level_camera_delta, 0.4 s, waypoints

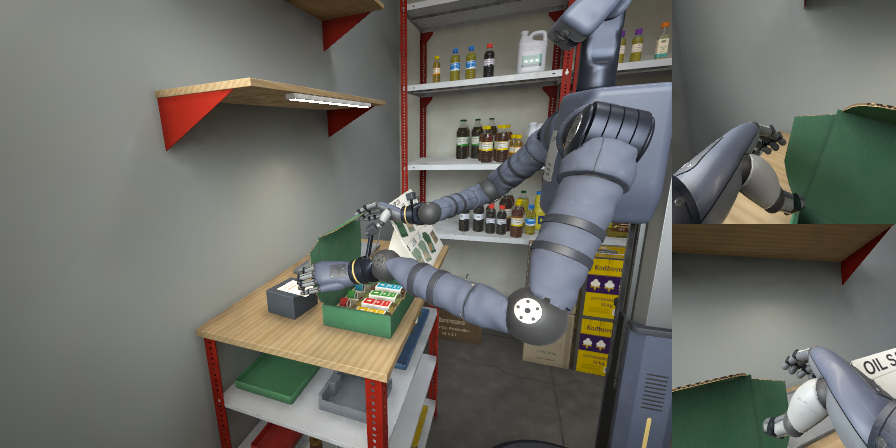R 77 306 1193, -86 51 -5, -33 -48 81, 75, tips 15 2 124, 21 92 125, 4 92 125, -13 93 122, -27 93 108. L -64 378 894, -33 60 73, 94 24 22, 75, tips 15 -2 124, 21 -92 125, 4 -92 125, -12 -92 122, -28 -93 107. Base. Camera 536, -1 25 97, 100 5 0

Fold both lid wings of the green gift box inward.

R514558502477497484501t500501500i500500500m500500500r500500500l500501500 L500500500500500500499t500499500m500500500r500500500 B500500500
